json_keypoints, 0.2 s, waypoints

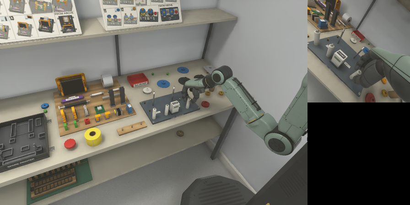R 450 194 71, 0 1 -100, 92 39 1, 21, tips 20 36 149, 31 76 150, 8 76 150, -13 49 80. Base. Camera -263 606 747, 72 -21 -67, -23 -97 6
{"arm": {"points": [449.7, 193.3, 191.3, 431.6, 186.6, 71.2, 468.9, 202.4, 71.5], "thumb": [19.5, 36.4, 148.7], "index": [30.8, 76.0, 150.2], "middle": [7.8, 76.2, 149.6], "ring": [-13.3, 48.7, 79.6]}, "base": [0.0, 0.0, 0.000]}

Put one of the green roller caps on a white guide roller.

{"arm": {"points": [456.6, 189.6, 221.5, 438.8, 183.0, 101.3, 476.0, 198.7, 101.8], "thumb": [19.4, 36.6, 148.7], "index": [30.6, 76.7, 150.3], "middle": [7.7, 76.2, 149.6], "ring": [-13.3, 48.7, 79.8]}}
